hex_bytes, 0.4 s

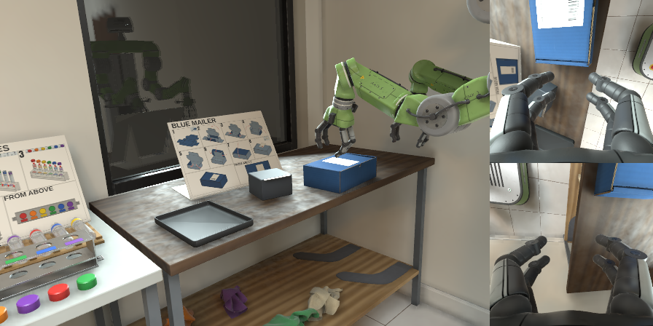R 605 291 1374, -11 99 11, -72 -16 68, 74, tips 18 -45 146, 18 45 147, -18 45 146, -18 -46 147. L 274 258 1188, -12 93 33, 64 33 -69, 52, tips 18 34 147, 18 -34 146, -18 -35 147, -18 34 147. Base. Camera 426, -2 24 97, 100 7 0

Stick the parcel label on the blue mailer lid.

7FF8038038008008006A18008008008008008008008008008008008007DF8147E88137FC80594F800800800800800800800800800800800800800800800
